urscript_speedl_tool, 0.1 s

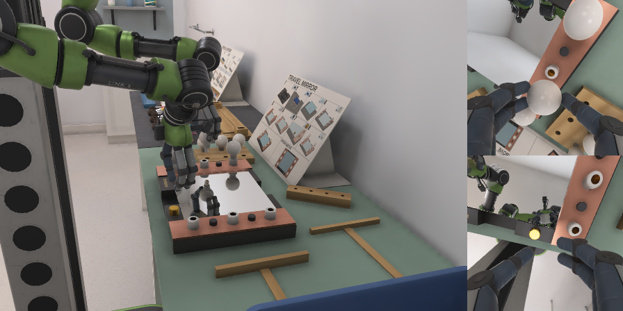R -116 373 784, 1 100 0, 58 0 -81, 31, tips 0 -24 145, 12 23 146, -12 23 146. L -71 370 1087, 17 97 -20, -61 26 74, 38, tips 0 28 145, 12 -27 147, -12 -27 146. Base. Camera 505, 1 37 93, 100 -3 0

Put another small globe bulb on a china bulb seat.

speedl(in_tool([0.000, 0.000, 0.000, 0.00, 0.00, 0.00]), a=5) # right
rq_move(193) # right
set_thumb([0.000, 0.000, 0.000]) # right
set_index([0.000, 0.000, 0.000]) # right
set_middle([0.000, 0.000, 0.000]) # right
speedl(in_tool([0.017, 0.002, 0.030, -0.02, -0.03, -0.09]), a=5) # left
rq_move(209) # left
set_thumb([0.000, 0.000, 0.000]) # left
set_index([0.000, 0.000, 0.000]) # left
set_middle([0.000, 0.000, 0.000]) # left
set_base([0.000, 0.000, 0.00])
